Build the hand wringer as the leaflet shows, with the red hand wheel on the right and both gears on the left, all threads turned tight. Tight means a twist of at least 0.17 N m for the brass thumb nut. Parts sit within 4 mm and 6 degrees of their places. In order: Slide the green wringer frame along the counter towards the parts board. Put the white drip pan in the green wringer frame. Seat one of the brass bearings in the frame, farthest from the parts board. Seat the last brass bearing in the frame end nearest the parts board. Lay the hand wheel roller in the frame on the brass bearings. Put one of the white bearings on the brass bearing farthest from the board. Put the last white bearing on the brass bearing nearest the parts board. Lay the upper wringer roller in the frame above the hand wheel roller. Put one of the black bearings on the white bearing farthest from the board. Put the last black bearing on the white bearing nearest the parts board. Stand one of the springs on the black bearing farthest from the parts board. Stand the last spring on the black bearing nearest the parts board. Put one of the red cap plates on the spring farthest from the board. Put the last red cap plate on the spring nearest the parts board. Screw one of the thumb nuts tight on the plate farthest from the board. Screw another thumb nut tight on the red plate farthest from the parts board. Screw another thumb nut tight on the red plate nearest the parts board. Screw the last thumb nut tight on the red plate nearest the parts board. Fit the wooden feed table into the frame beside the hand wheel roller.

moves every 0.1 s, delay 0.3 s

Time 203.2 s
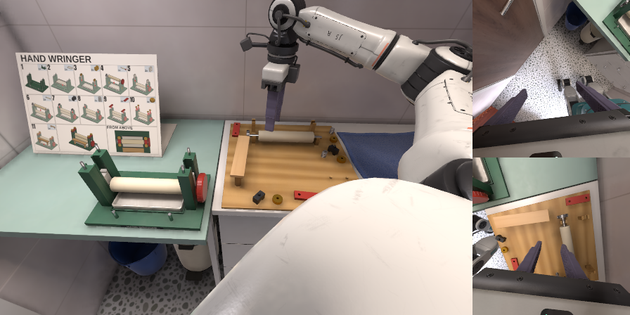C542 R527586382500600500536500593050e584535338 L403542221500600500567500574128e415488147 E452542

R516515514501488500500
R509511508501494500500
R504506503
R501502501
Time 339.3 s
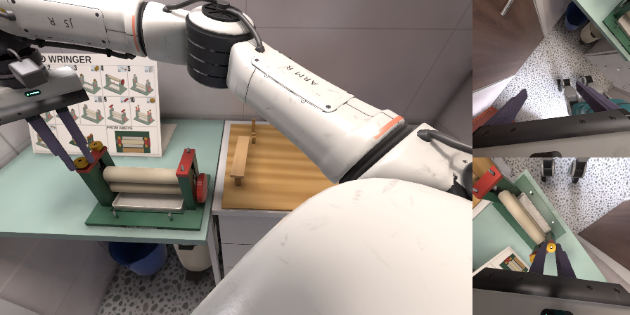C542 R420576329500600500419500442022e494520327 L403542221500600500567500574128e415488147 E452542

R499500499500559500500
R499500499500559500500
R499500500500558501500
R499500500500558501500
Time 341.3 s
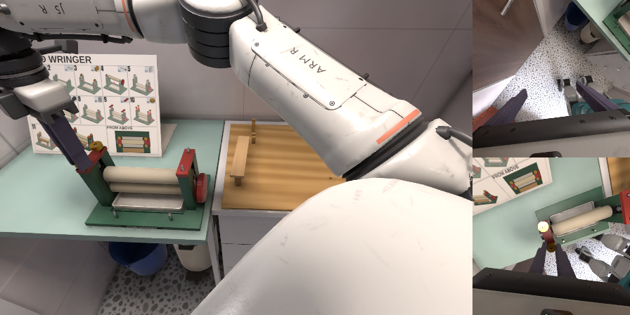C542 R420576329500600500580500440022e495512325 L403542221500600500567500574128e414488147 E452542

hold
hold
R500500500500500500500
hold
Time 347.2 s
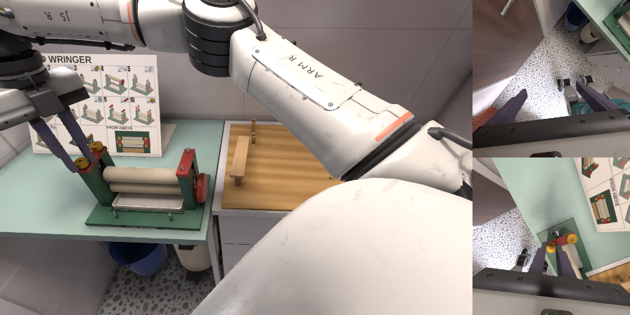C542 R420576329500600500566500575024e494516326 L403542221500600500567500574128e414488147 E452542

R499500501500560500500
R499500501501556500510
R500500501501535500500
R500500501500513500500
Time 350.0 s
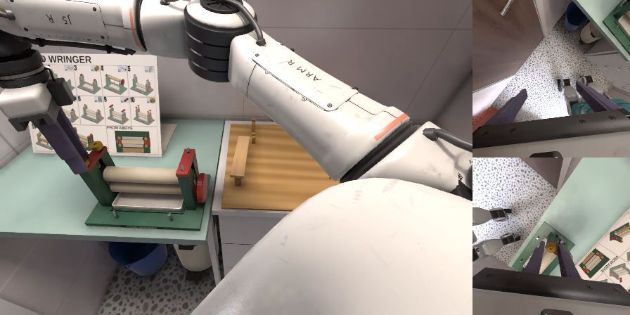C542 R420576329500600500446500584034e494518327 L403542221500600500567500574128e415488147 E452542

R500500500500442500500
R500500500500443500500
R500500500500443500500
R500500500500443500500e498498499
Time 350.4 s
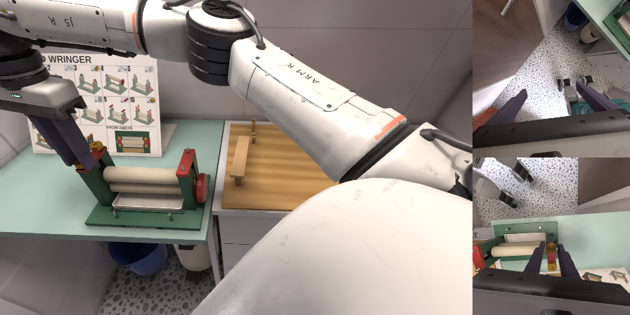C542 R420576329500600500401500514034e494519327 L403542221500600500567500574128e415488147 E452542

R500500500500443500500
R500500499501446500478
R500500500501466500500
hold
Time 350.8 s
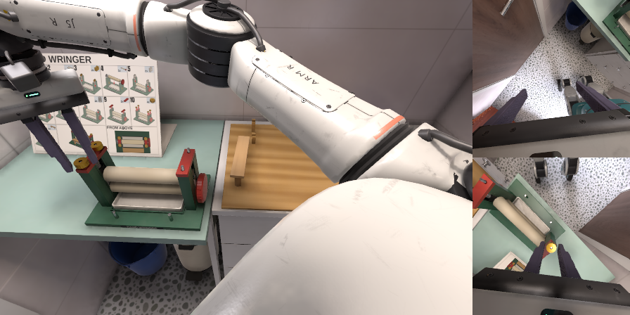C542 R420576329500600500425500434034e494520328 L403542221500600500567500574128e415488147 E452542

hold
hold
hold
hold
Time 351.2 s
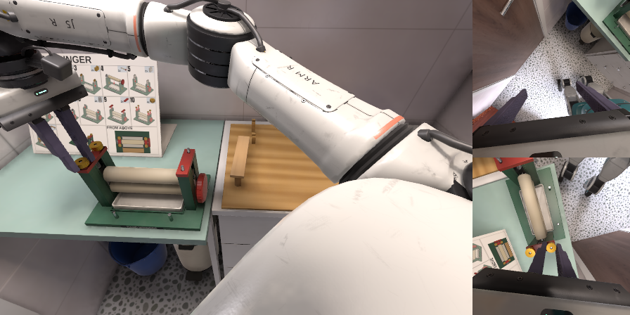C542 R420576329500600500457500410024e494520328 L403542221500600500567500574128e415488147 E452542

hold
R500500500500523500500
R500500500500547500500
R500500500500557500500
R500500500500557500500
R500500500500557500500
R499500499500557500500
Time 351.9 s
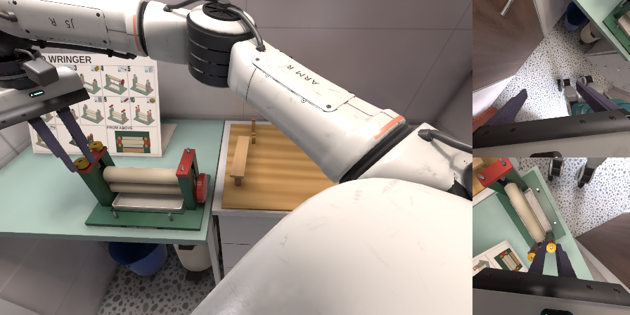C542 R420576329500600500429500430024e494520328 L403542221500600500567500574128e415488147 E452542

R499500499500557500500
R499500500500555500500
R499500500500541500500
R499500500500527501500
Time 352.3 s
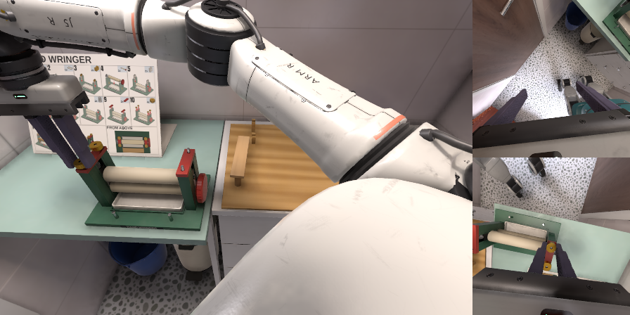C542 R420576329500600501400500508024e494519327 L403542221500600500567500574128e414488147 E452542

R499500500500521501500
R499500500500519500500
R499500500500518500500
R499500500500521501500
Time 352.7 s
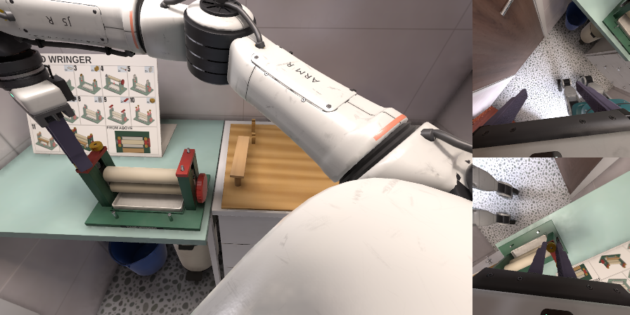C542 R420576329500600500424500565024e494518327 L403542221500600500567500574128e414488147 E452542

R499500500500535501500e502495500
R499500500500549500500
R499500500500555500500
R499500500500554501500
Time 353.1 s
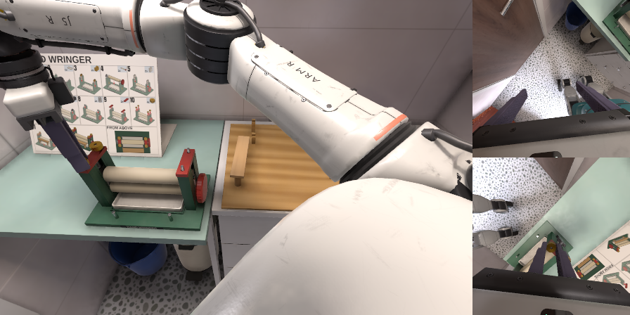C542 R420576329500600500447500585024e494518327 L403542221500600500567500574128e414488147 E452542

R499500500500542501500
R499500500500527500500
R499500500500520500500
R499500500500519500500
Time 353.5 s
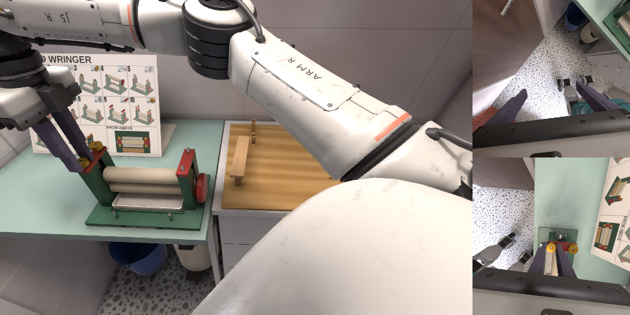C542 R420576329500600500521500598024e494516327 L403542221500600500567500574128e414488147 E452542

R499500500500519500500
R500500500500522500500
R500500499500535500500
R500500499500549500500
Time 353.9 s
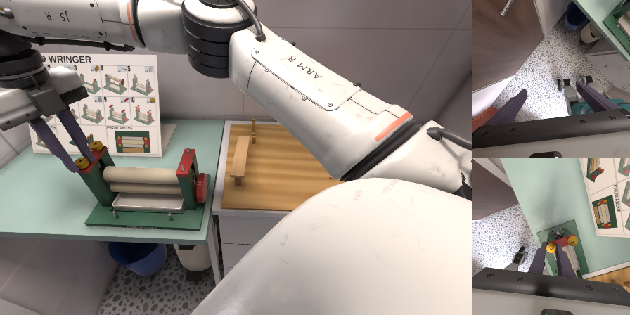C542 R420576329500600500554500584024e494516326 L403542221500600500567500574128e415488147 E452542

R500500499500556500500e501493498
R500500499500554500500
R499500500500483500500
hold
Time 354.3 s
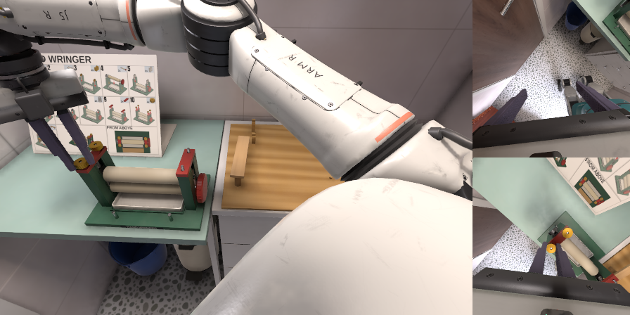C542 R420576329500600500588500547023e494515326 L403542221500600500567500574128e415488147 E452542

hold
hold
hold
R500500500500513500500
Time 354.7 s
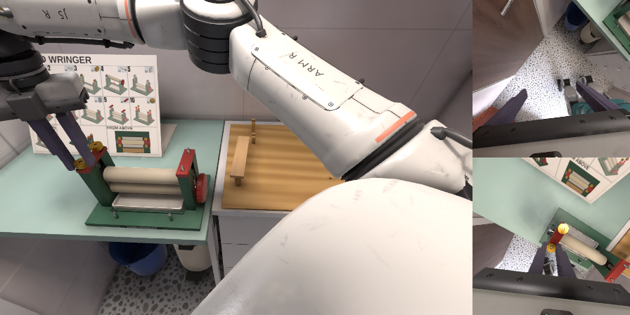C542 R420577329500600500592500538023e494514326 L403542221500600500567500574128e414488147 E452542

R500500500500527500500
R499500500500534500500
R499500500500533500500
R499500500500521500500
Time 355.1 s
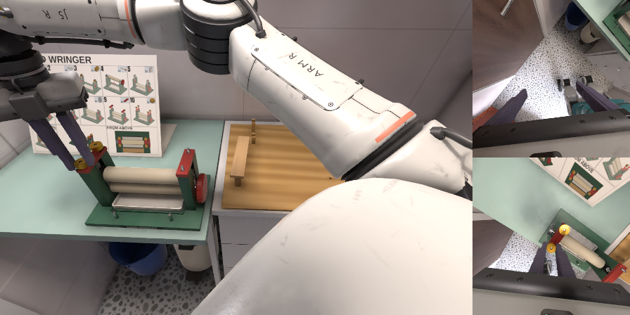C542 R420577329500600500594500535023e494514326 L403542221500600500567500574128e414488147 E452542

R499500500500507500510
R499500500500501500509
hold
hold
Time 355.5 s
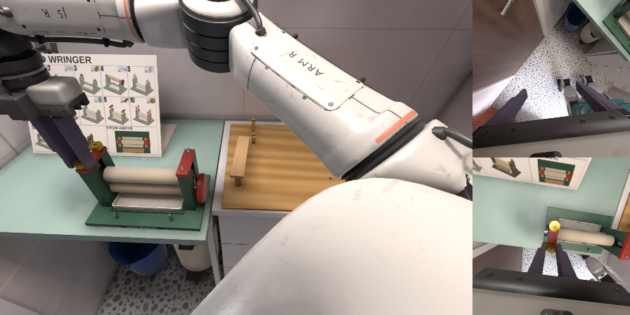C542 R420577329500600500600500494024e494514325 L403542221500600500567500574128e414488147 E452542

hold
hold
hold
hold
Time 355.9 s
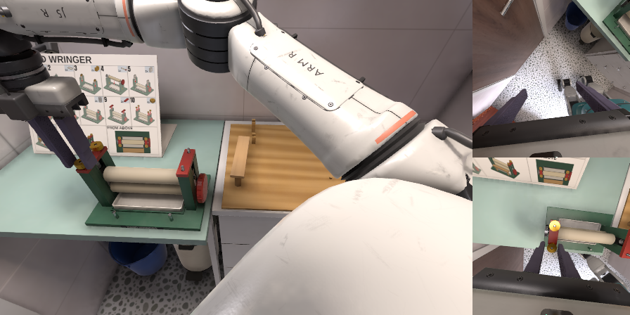C542 R420577329500600500600500493033e494514325 L403542221500600500567500574128e415488147 E452542

R501491500
R501479500
R501465500
R504457501501498500500
R512459503501495500500
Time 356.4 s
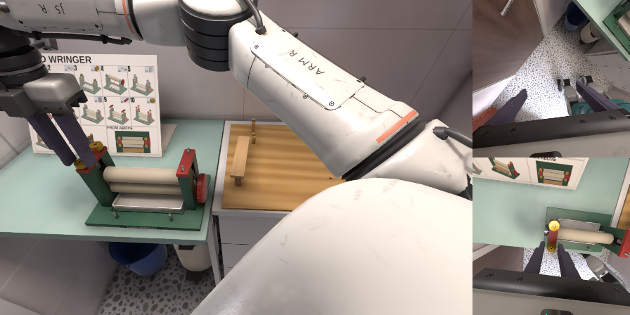C542 R420574329500600500600500493033e494513325 L403542221500600500567500574128e415488147 E452542

R522469505500491500503
R534486509499486500500
R542501511500482500500
R546510512500480500500
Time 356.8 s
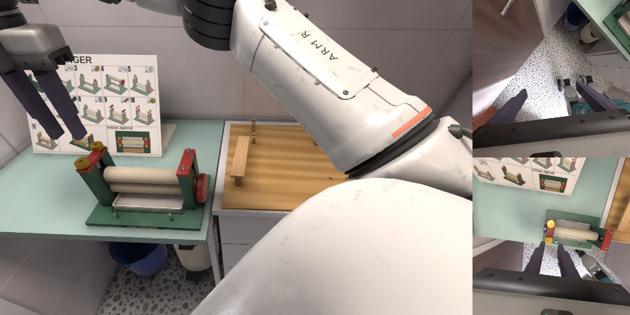C542 R423557330500600501600500498033e496506323 L403542221500600500567500574128e415488148 E452542

R548514512499480499500
R548516511499480499500
R548517511500480499500
R548517512500480499500
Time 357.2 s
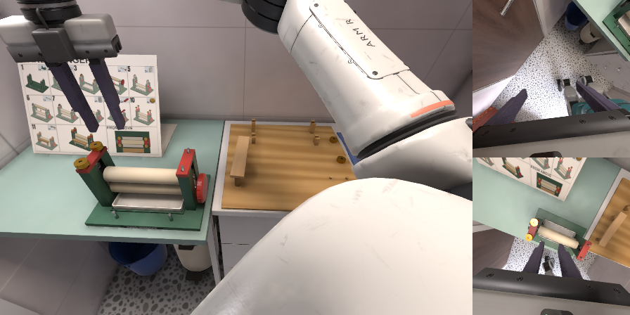C542 R442558335499600501597501525036e513504334 L403542221500600500567500574128e414488147 E452542

R547516512499480499500
R547516512499480499500
R548516511500480499500
R548516511500480499500
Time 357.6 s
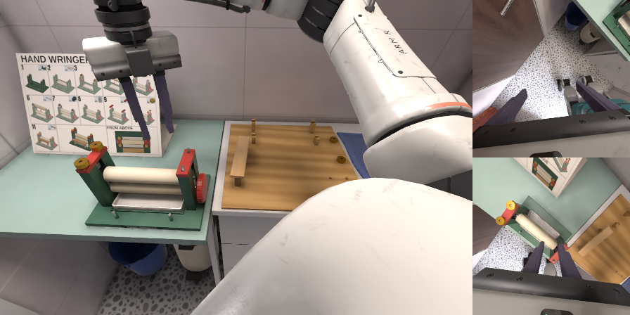C542 R462565340499600501585500553036e534509343 L403542221500600500567500574128e414488147 E452542

R547516512500480499500
R547516512500480499500
R547515511499480499500
R548515512499480499500
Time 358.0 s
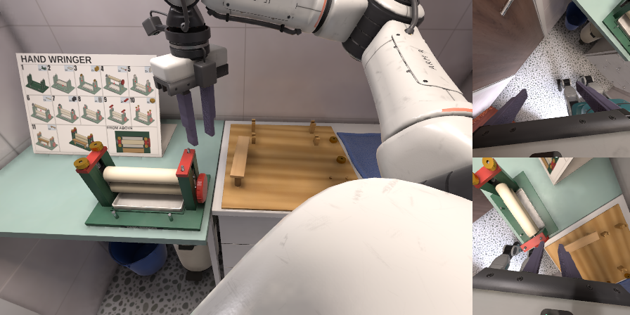C542 R483572345499600501565500576036e555518345 L403542221500600500567500574128e414488147 E452542

R547516512500480499500
R547516512500480500500
R547515512500480500500
R548515511500480499500
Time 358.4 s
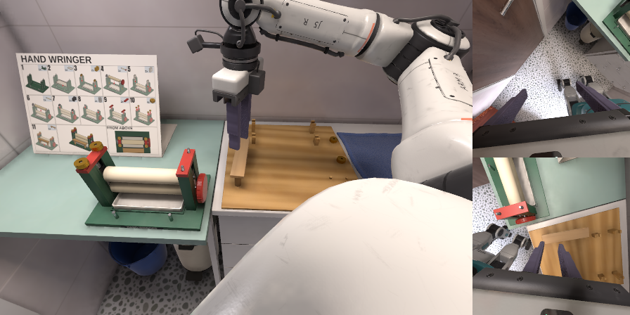C542 R504578351500600500539500592036e574527342 L403542221500600500567500574128e414488147 E452542

R547516511500480499500
R547516512500480499500
R547516512500480499500e526520473
R547516512501480499500e522522474
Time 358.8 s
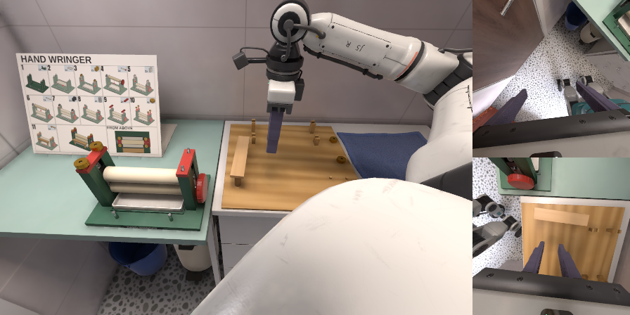C542 R524585356499600500510500599036e591536333 L403542221500600500567500574128e414488147 E452542

R547515512501480500500e519519474
R547516511500480499500e519508474
R548516511500479499500e517502475
R547515512500479499500e514499478
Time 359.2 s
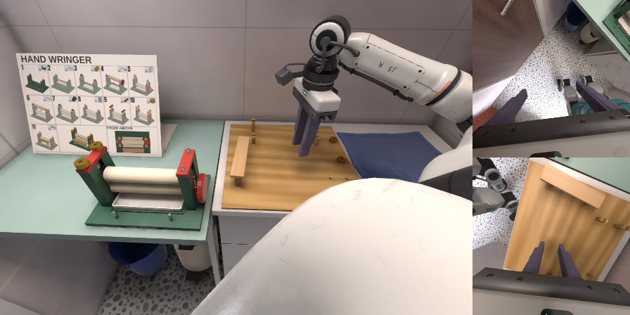C542 R545592361499600500480499598036e603545321 L403542221500600500567500574128e414489147 E452542

R546515512500480500500e513497478
R542514511501482499500
R536512509501485499500
R524510506500490499500
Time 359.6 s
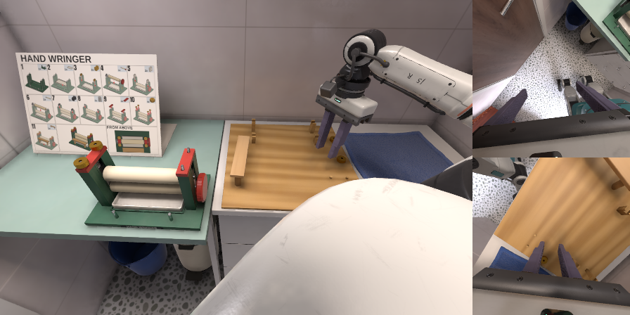C542 R565599367500600500451500587036e611546310 L403542221500600500567500574128e415488147 E452542

R513509503500494499500
R505506502
hold
hold
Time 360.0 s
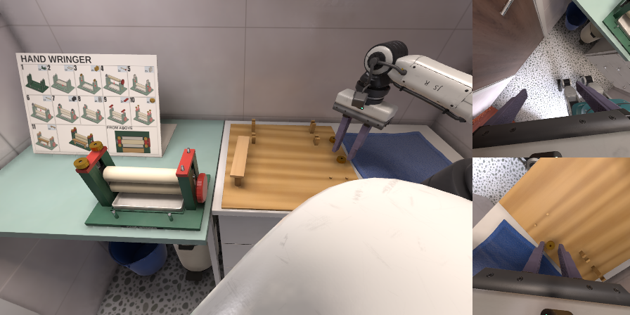C542 R579604370500600500436500577036e614546305 L403542221500600500567500574128e414488147 E452542

hold
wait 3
R499506500
R499513500500500501500
R499513500
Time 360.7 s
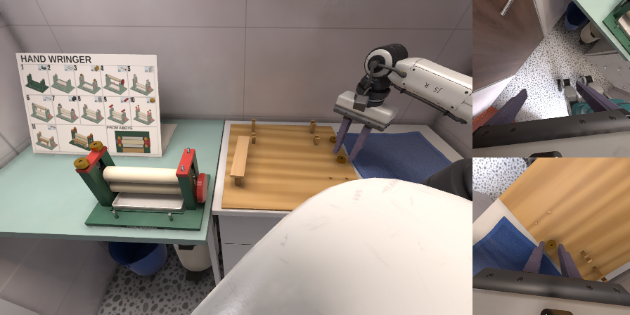C542 R579605370501600500435500576036e614546304 L403542221500600500567500574128e415488147 E452542

R500509500
R500505499
hold
R500500500
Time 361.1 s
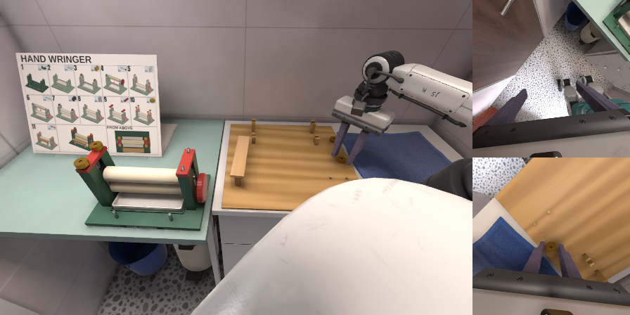C542 R579609370500600500435500576036e614546304 L403542221500600500567500574128e415488147 E452542

R500500500500500500476
Re500504499
hold
hold
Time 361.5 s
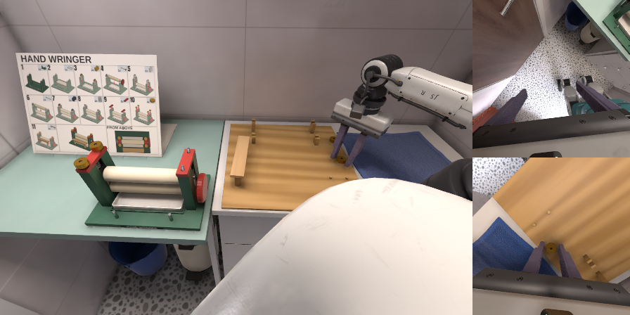C542 R579610370500600500435500576036e614546304 L403542221500600500567500574128e415488147 E452542

hold
hold
hold
hold
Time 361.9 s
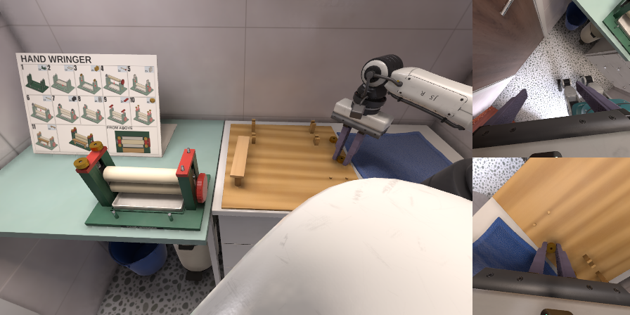C542 R579610370500600500435500576022e614547304 L403542221500600500567500574128e415488147 E452542

R499494500
R497488500500498500500
R490487498500493500500
R481490495500489500500
R472489492500484500500
R465486491500479500500e494500512
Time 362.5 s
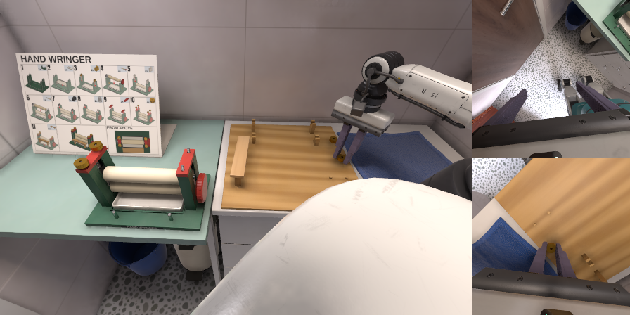C542 R579608370500600500434500575022e614546304 L403542221500600500567500574128e415488147 E452542

R461485490500476500500
R459484489500475500500
R458484488499475500500
R458484489499476500500
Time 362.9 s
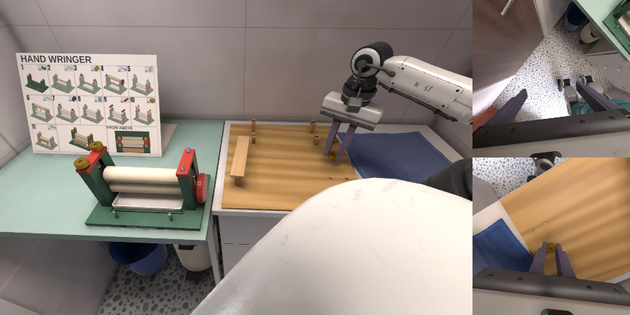C542 R567603367500600501418500557022e613546307 L403542221500600500567500574128e415488147 E452542

R459484489499476500500
R459484489500475501500
R459484489500475501500
R459484489500476500500
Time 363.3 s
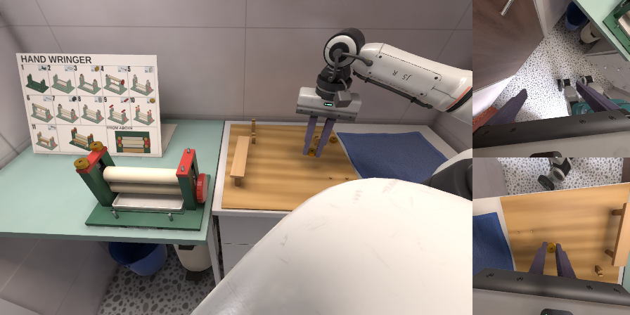C542 R549596362501600500403500523022e607543317 L403542221500600500567500574128e415488147 E452542

R459485489500476500500
R458485490500475501500
R458484489499475501500
R459484489499476500500
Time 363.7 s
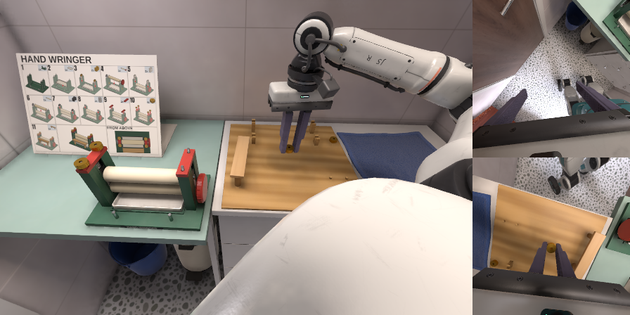C542 R532589357500600500401501486022e598539327 L403542221500600500567500574128e415488147 E452542

R459484490500476500500e465486520
R459484489500475501500e464484517
R459484489500475501500e465483514
R459484489500476500500e462484513
